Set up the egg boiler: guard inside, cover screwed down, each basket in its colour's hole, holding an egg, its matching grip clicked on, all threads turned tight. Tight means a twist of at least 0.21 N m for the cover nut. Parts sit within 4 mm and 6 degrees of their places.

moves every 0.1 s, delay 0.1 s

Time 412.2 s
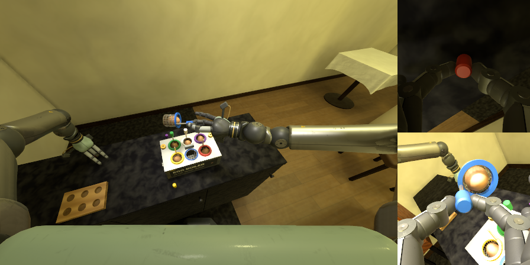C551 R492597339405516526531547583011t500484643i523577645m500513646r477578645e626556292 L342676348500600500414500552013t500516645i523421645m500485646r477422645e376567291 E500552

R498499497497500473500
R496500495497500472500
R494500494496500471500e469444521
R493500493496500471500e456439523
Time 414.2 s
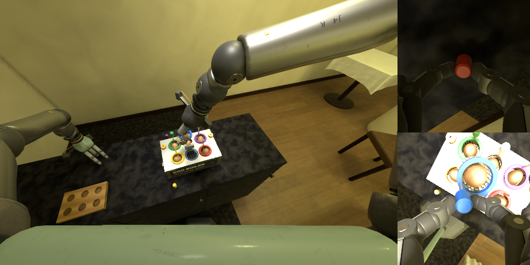C551 R487599333465592518562508578011t500484643i523577645m500513646r477578645e581506307 L342676348500600500414500552013t500516645i523421645m500485646r477422645e377567291 E500552

hold
hold
hold
R499500497498503493500
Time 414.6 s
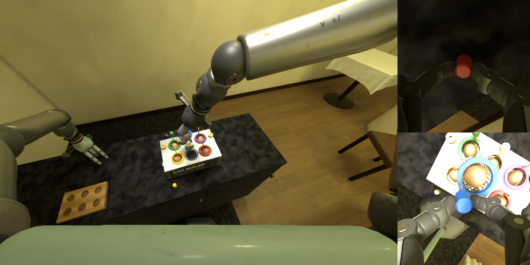C551 R487599333465592518562508578011t500484643i523577645m500513646r477578645e581506307 L342676348500600500414500552013t500516645i523421645m500485646r477422645e377567291 E500552

R498501495495505486500
R496501494496504485500
R496501494498502485500
R498501495499500487500
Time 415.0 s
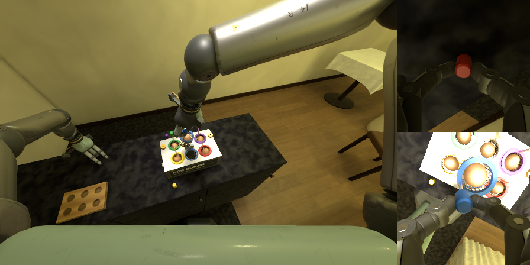C551 R486600331487598514566498575011t500484643i523577645m500513646r477578645e563501306 L342676348500600500414500552013t500516645i523421645m500485646r477422645e377567291 E500552

R500501495499500490500
R501501496499500492500e472493493
R501501497499501493500e475495494
R499503499499507495500
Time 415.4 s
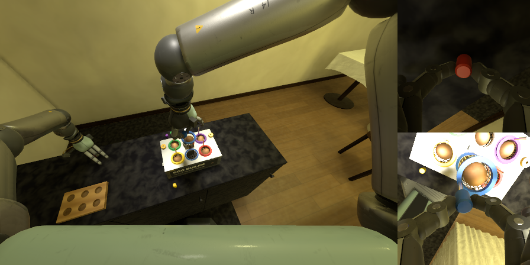C551 R485600330500599512566491574011t500484643i523577645m500513646r477578645e552498304 L342676348500600500414500552013t500516645i523421645m500485646r477422645e377566291 E500552

R496505501499517497500
R494510504500533498500
R493514507500547499500
R494516510501553500500
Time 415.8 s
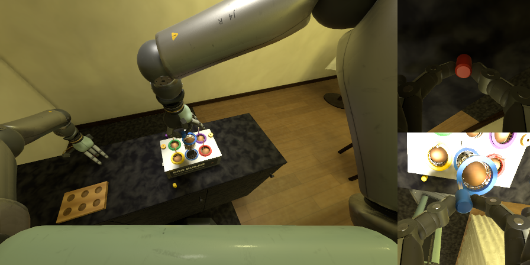C551 R483604332508599508592489537011t500484643i523577645m500513646r477578645e543504307 L342676348500600500414500552013t500516645i523421645m500485646r477422645e377567291 E500552

R497515512501553500500e480522509
R500515512501553500500t500530483m500453464e483516505
R503515512501554500500e489518507
R505515512501554501500e494517507
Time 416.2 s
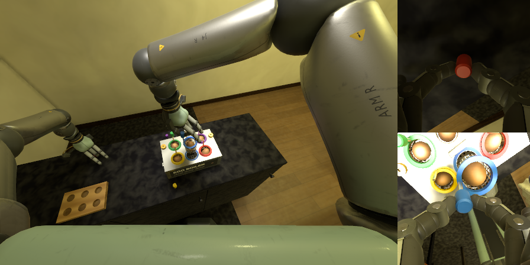C551 R482611338513599499589488457011t500484643i523577645m500513646r477578645e538513311 L342676348500600500414500552013t500516645i523421645m500485646r477422645e377566291 E500552

R508515511501553501500e501517508
R511516509501554500500e506515508
R512515507501551500500e510515509
R509511504501538500500e510514508
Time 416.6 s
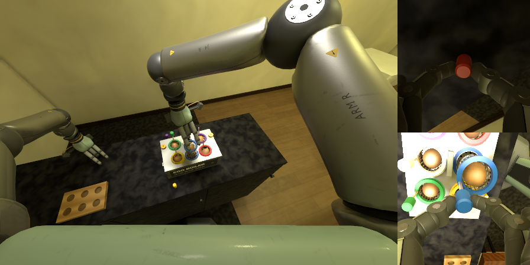C551 R485617342508599491531488406011t500484643i523577645m500513646r477578645e542520315 L342676348500600500414500552013t500516645i523421645m500485646r477422645e377566291 E500552

R506508501500522500500e506510505
R503504499500509500500
hold
hold
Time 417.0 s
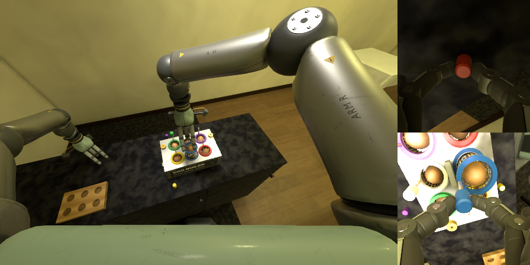C551 R486619343506599489511488401011t500484643i523577645m500513646r477578645e544522316 L342676348500600500414500552013t500516645i523421645m500485646r477422645e376566291 E500552

R502500498
hold
hold
hold
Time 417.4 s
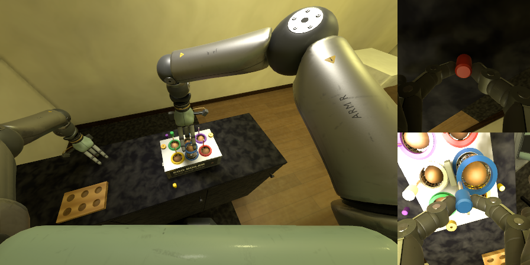C551 R486619343507599489512489401011t500484643i523577645m500513646r477578645e544522316 L342676348500600500414500552013t500516645i523421645m500485646r477422645e377566291 E500552

hold
hold
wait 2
R503503499500500501500
R504504499501501502500
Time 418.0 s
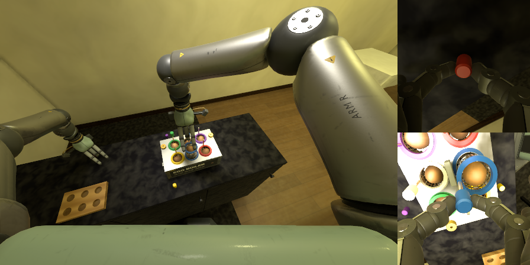C551 R487620343506599489512489401011t500484643i523577645m500513646r477578645e545523317 L342676348500600500414500552013t500516645i523421645m500485646r477422645e377566291 E500552

R504503499
hold
hold
hold
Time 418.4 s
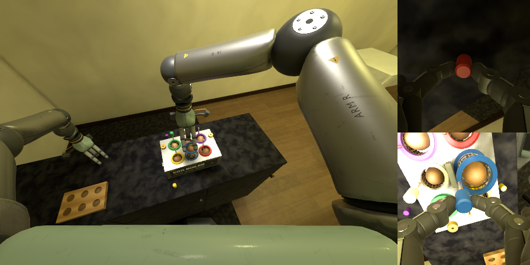C551 R487620343505599490511490401011t500484643i523577645m500513646r477578645e546523317 L342676348500600500414500552013t500516645i523421645m500485646r477422645e376566291 E500552

hold
hold
R503500499
R504500499
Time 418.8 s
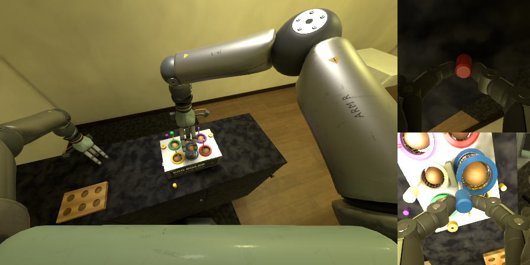C551 R487620343505599490511490401011t500484643i523577645m500513646r477578645e546523317 L342676348500600500414500552013t500516645i523421645m500485646r477422645e377566291 E500552

hold
hold
hold
hold
R500500498
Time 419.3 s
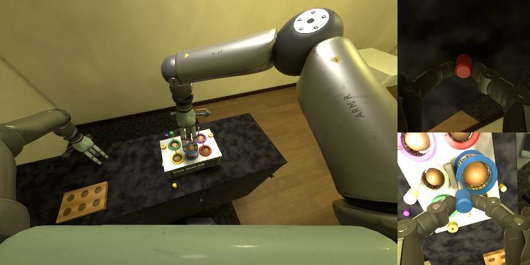C551 R488620343505599490511490401011t500484643i523577645m500513646r477578645e547523317 L342676348500600500414500552013t500516645i523421645m500485646r477422645e377566291 E500552

R499500498500499500500
R499500498
hold
hold
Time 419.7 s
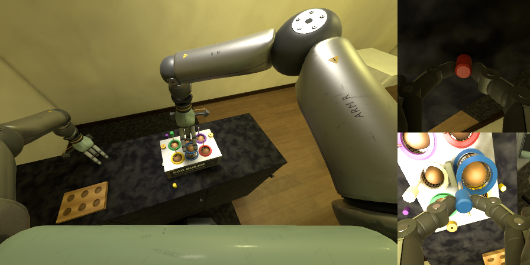C551 R487620343505599490512490401011t500484643i523577645m500513646r477578645e546523317 L342676348500600500414500552013t500516645i523421645m500485646r477422645e377566291 E500552

hold
R502504499499500501500
R501507499
R501508499
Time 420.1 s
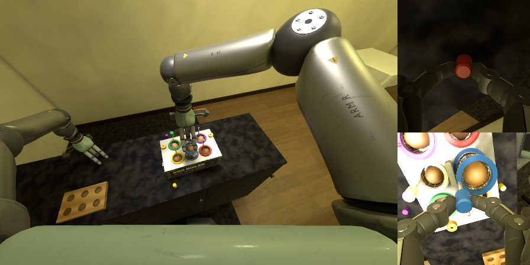C551 R487622343504599489512489401011t500484643i523577645m500513646r477578645e546524318 L342676348500600500414500552013t500516645i523421645m500485646r477422645e377566291 E500552

R501506499
R502504499
hold
hold
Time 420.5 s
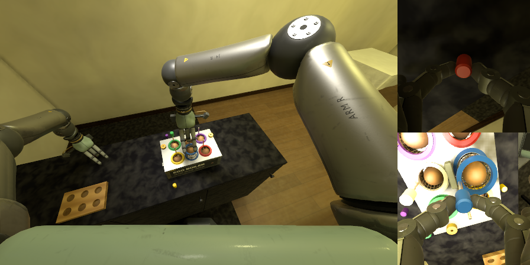C551 R487624343504599489512489401011t500484643i523577645m500513646r477578645e546525318 L342676348500600500414500552013t500516645i523421645m500485646r477422645e377566291 E500552

R501500498
R501501498
R501505498
R501509498
R501511499
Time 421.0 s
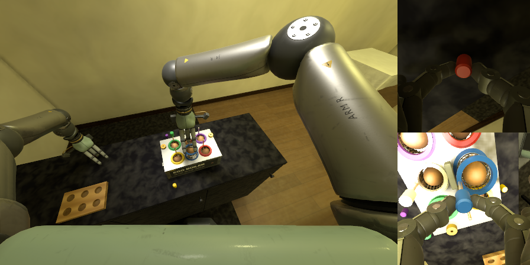C551 R487625343504599489512489401011t500484643i523577645m500513646r477578645e546526318 L342676348500600500414500552013t500516645i523421645m500485646r477422645e377566291 E500552

R501510499
R502511499
R502511498
R501511498
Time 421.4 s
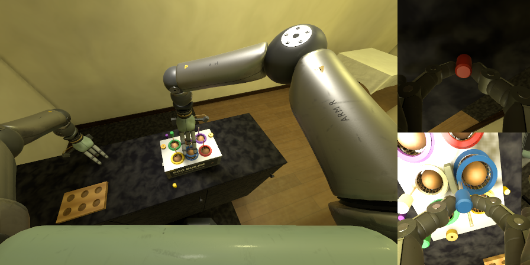C551 R487630343504599489512489401011t500484643i523577645m500513646r477578645e545529319 L342676348500600500414500552013t500516645i523421645m500485646r477422645e377566291 E500552

R502510499
R505507500499500504500
R508503501497500508500
R510502502496500511500
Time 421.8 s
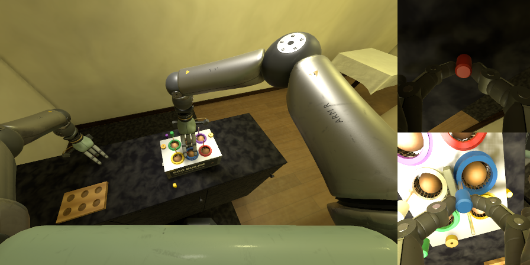C551 R488633343501599488512488402011t500484643i523577645m500513646r477578645e551532320 L342676348500600500414500552013t500516645i523421645m500485646r477422645e377566291 E500552

R511502502496500512500
R510502501496500511500
R508501501497500509500
R504500500498500505500
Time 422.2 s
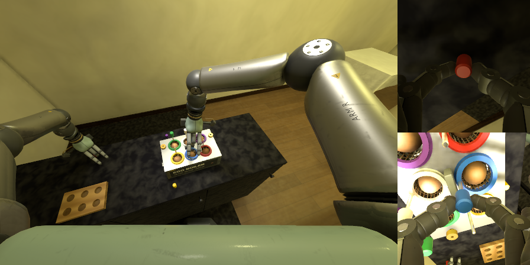C551 R491634344484597482515484402011t500484643i523577645m500513646r477578645e563535321 L342676348500600500414500552013t500516645i523421645m500485646r477422645e376566291 E500552

R502500499
hold
hold
R498500497502500496500
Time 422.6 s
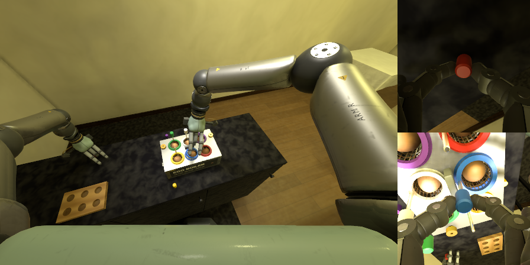C551 R492634345482596481515484403011t500484643i523577645m500513646r477578645e565536321 L342676348500600500414500552013t500516645i523421645m500485646r477422645e377566291 E500552

R494501496503500491500
R491502495504500489500
R490502495504500490500
R493503496504500492500
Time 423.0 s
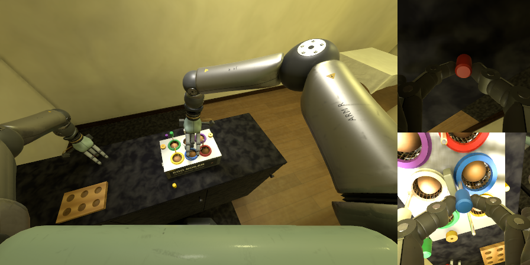C551 R489635344494599485513486402011t500484643i523577645m500513646r477578645e552534321 L342676348500600500414500552013t500516645i523421645m500485646r477422645e376566291 E500552

R496503497503500493500
R499503498502500495500
R500503498501500497500
hold
